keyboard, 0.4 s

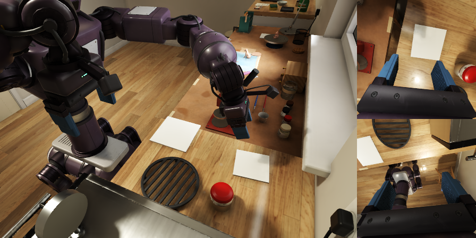R -188 254 325, 0 100 0, -43 0 -90, 94. L 178 456 480, 36 93 -12, -33 0 -95, 68. Camera 585, -3 66 75, 100 5 0

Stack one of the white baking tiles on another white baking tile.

L> d32 f56 s39 k2 q2 l6 x4
